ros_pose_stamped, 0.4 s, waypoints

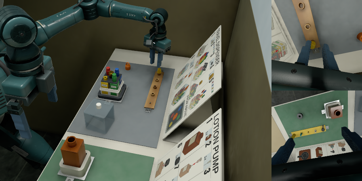R 371 -189 318, 0 0 -100, 0 100 0, 110. L 529 454 79, -1 -1 -100, -89 45 0, 27. Base. Camera 681 -582 743, -18 76 -62, 97 23 1
right_pose: {position: {x: 0.3714, y: -0.1888, z: 0.3179}, orientation: {x: 0.000, y: 1.000, z: 0.000, w: 0.001}}
right_gripper: {position: 0.1100}
left_pose: {position: {x: 0.5291, y: 0.4537, z: 0.0792}, orientation: {x: 0.522, y: -0.853, z: 0.003, w: 0.007}}
left_gripper: {position: 0.0271}
base: {forward: 0.0000, left: 0.0000, turn_left: 0.000}

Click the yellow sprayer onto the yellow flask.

right_pose: {position: {x: 0.3713, y: -0.1888, z: 0.3178}, orientation: {x: 0.000, y: 1.000, z: 0.000, w: 0.000}}
left_pose: {position: {x: 0.5438, y: 0.4695, z: 0.0712}, orientation: {x: 0.519, y: -0.855, z: -0.001, w: 0.002}}
base: {forward: -0.0002, left: 0.0002, turn_left: 0.000}
